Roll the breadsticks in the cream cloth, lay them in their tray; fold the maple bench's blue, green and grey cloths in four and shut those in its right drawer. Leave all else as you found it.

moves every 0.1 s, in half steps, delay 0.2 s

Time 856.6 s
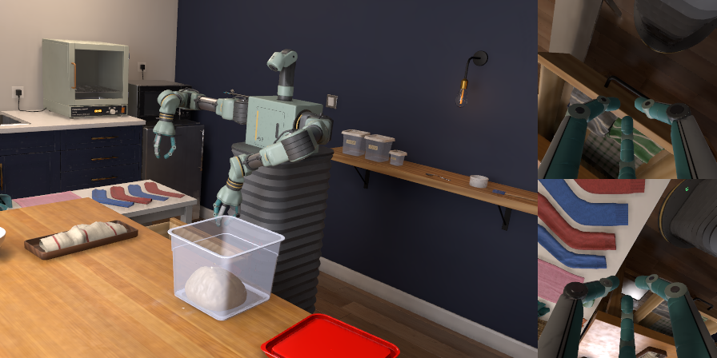C514 R394634836491599490570499428026t500478647i519511646m482510646e410581911 L471672737475596511593521529018t500518645i515491645m486492645e533583689

L543518474473470513500t500497499i496503499m505503498
L543522474474468518500t500488494i485509491m515509491
L543522474473468519500t500498502i499500502m500500502
L541526473475470520500
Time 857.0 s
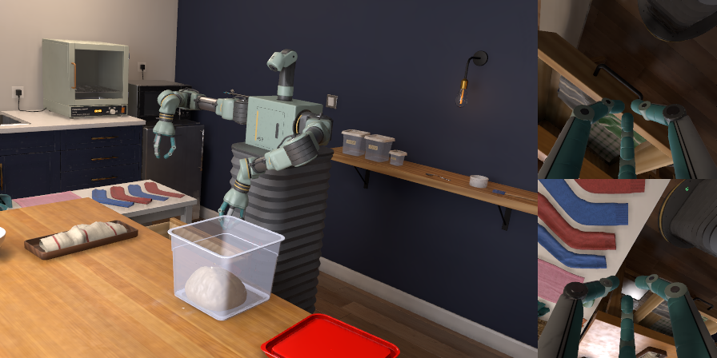C514 R394634836491599490570499428026t500478647i519511646m482510646e410581911 L477675733469595494587530538009t500514644i511494644m490494644e536589688

L536526474477472521500t500504502i502498502m497498502
L531532476479474522500t500492496i489506494m511506494e533582509
L529536477480474524500t500497499i498501499m502501499e543596515
L527546474479474526500t500493498i493504497m507504497e553604519
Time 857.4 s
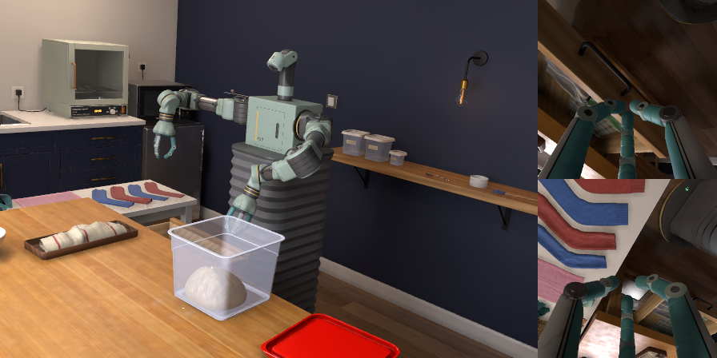C514 R394634836491599490570499428026t500478647i519511646m482510646e410581911 L483679728462589476576545547006t500513646i509495645m491495645e540600689

L526552474481476527500t500502501i502499501m498498501e559604525
L525556475481478527500t500498499i497502499m503501499e562600529
L522554477483480526500t500500502i502499503m499499503e562592533
L516548481485484522500t500496499i495502498m505502498e550574531
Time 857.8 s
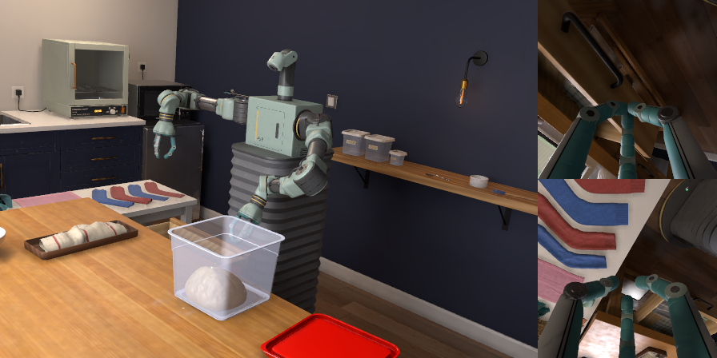C514 R394634836491599490570499428026t500478647i519511646m482510646e410581911 L486686724455580460562560550001t500510645i507496644m493496644e549616693

L509540482488490519500t500487493i484509489m516509489
L500530485490494513500t500501501i501499501m499499501
L493520484492498510500e510522513
L489514485495500507500e507516509
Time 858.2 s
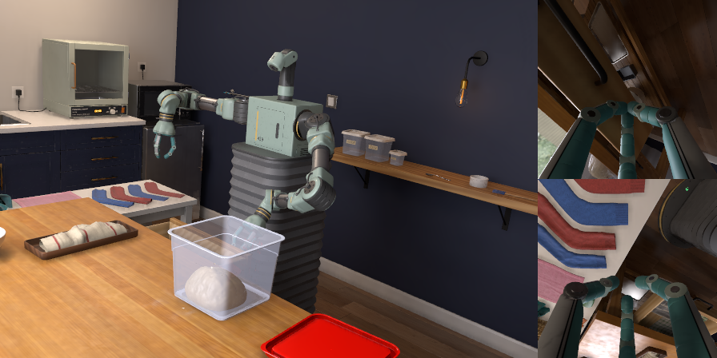C514 R394634836491599490570499428026t500478647i519511646m482510646e410581911 L488694720450571450550571550000t500507645i506497645m494497644e556627697

L489508485496500505500e509512506
L492504488e505508504
hold
hold
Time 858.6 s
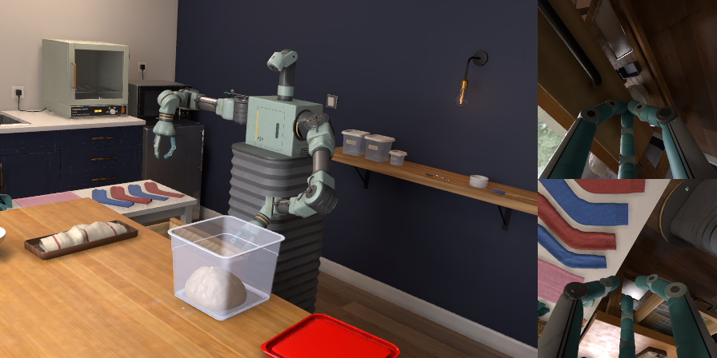C514 R394635836491599490570499428026t500478647i519511646m482510646e410581911 L486697718448567447547574548003t500510647i508495647m492495647e557629698

L502498501
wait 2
L499498497
L496498494499500502500
L490498487
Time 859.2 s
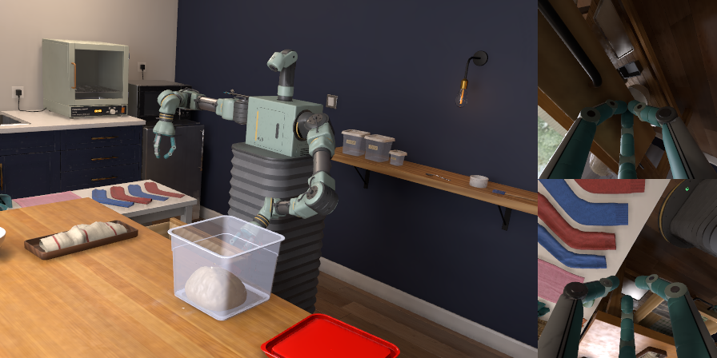C514 R394634836491599490570499428026t500478647i519511646m482510646e410581911 L486697717448567447547574548003t500510647i508495647m492495647e557629699

L486498486
L483498483497500501500
L482498480
L478498474497500503500
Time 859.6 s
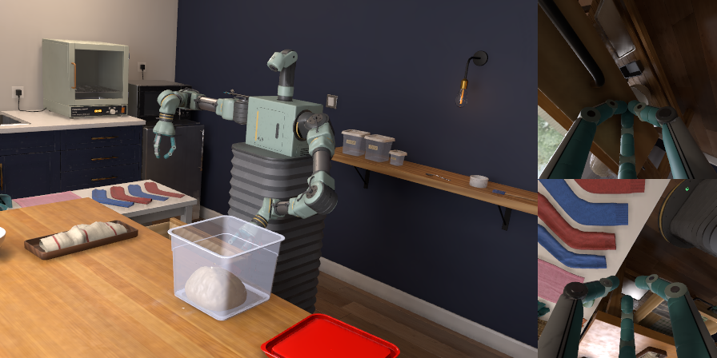C514 R394634836491599490570499428026t500478647i519511646m482510646e410581911 L484697716447567447547575547002t500510647i507497646m492497646e556629698

L473498470496500505500m499496502e481486493
L467498463495500507500i502495502m499494502
L464498460495500507500i502493503
L464498460493500506500t500498499m498492503
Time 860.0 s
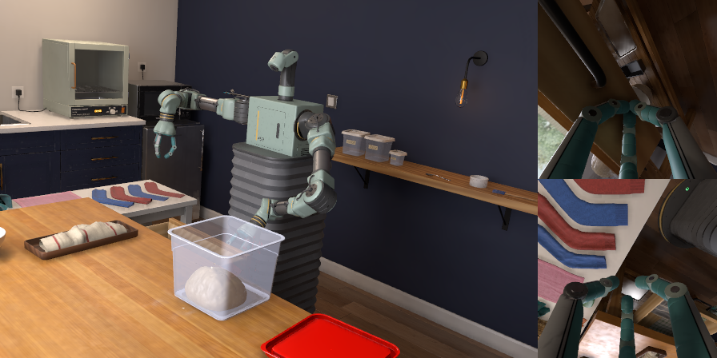C514 R394634836491599490570499428026t500478647i519511646m482510646e410581911 L482697713446565446546576546001t500511648i507499645m493500645e555627698

L464498460493500506500i502492503m498492503
L462496459493500508500i503492503m498491503
L461496457493498508500i503491503e475490497
L459496456492498510500i503491504m497490504e473490498
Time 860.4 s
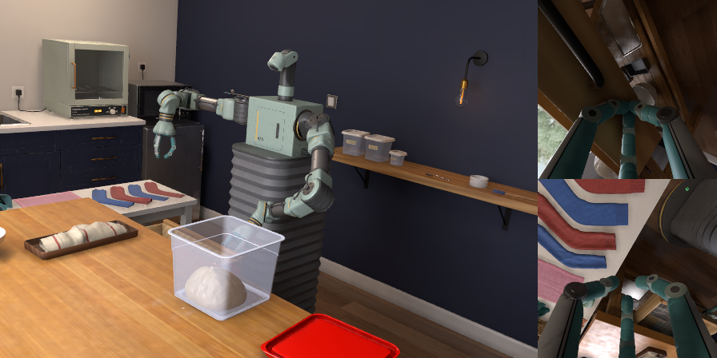C514 R394634836491599490570499428026t500478647i519511646m482510646e410581911 L477697708445563445544578544001t500511647i507498645m493499645e553626697

L458494455490500509500i503490504
L456494454490500509500m497489504
L456494453490500509500i504490504
L456492453490500509500i504490504m496489504
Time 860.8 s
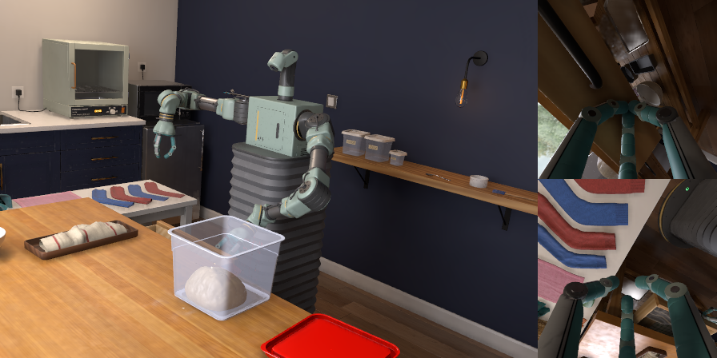C514 R394634836491599490570499428026t500478647i519511646m482510646e410581911 L472698703443559443541581541001t500510647i507497646m493497646e549625697

L458492455492500510500i504489504m496489504
L458490455492500510500i505489504m496489504e472492500
L458490455492498510500m496488504e471492502
L458490455490498509500m495488504e471494502
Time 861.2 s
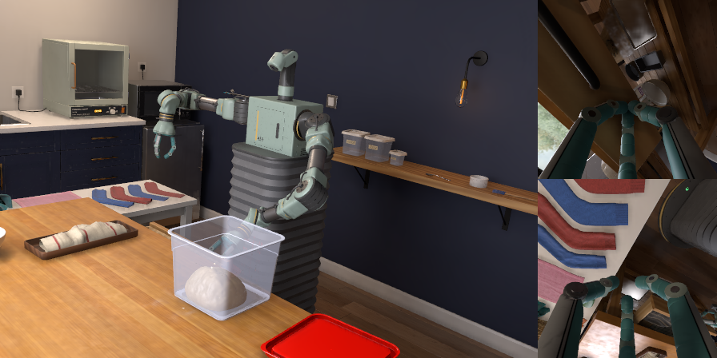C514 R394634836491599490570499428026t500478647i519511646m482510646e410581911 L466698697441554441538584539001t500510647i507497646m493497646e547625697

L458490455490498509500i505489504e473496504
L459490456490500509500i506488504e475496503
L459488456492500510500e475496503
L459488456492500510500m494488505e473496504
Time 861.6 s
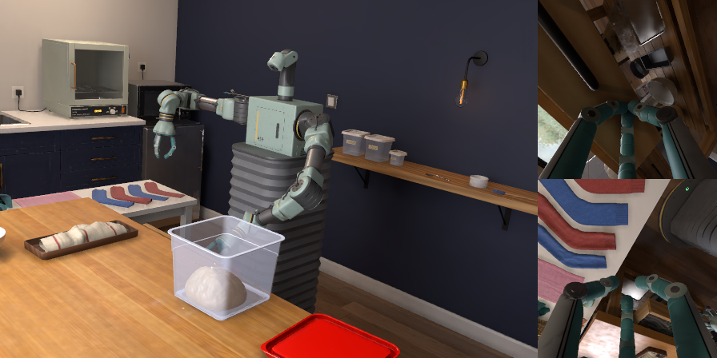C514 R394634836491599490570499428026t500478647i519511646m482510646e410581911 L461698692439550438535587535002t500510647i507496646m493496646e543625698

L458488455492500510500i506488505
L456488453490500509500
L456488453490500509500m494488504
L456488453
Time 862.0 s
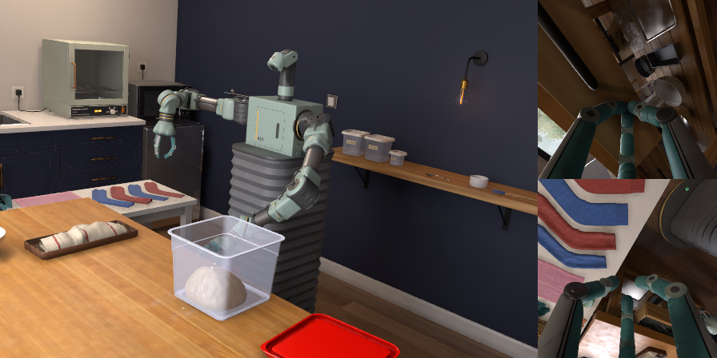C514 R394634836491599490570499428026t500478647i519511646m482510646e410581911 L456698686437546437532589532003t500509647i508495647m493495647e540625698

L456490454493498508500e467498508
L456488454492498510500i505490503e464498509
L456488454492500510500m494490503
L458488455492500510500i505491503m494491503
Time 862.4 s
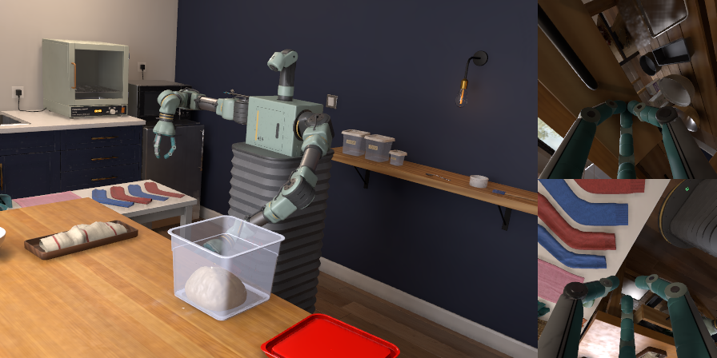C514 R394634836491599490570499428026t500478647i519511646m482510646e410581911 L450698681436542435529591530004t500509647i508494647m492494647e536626700

L459488456493500508500
L461488457493500508500i505491503
L462488459493500508500e478512517
L464488460m494491503e478516517
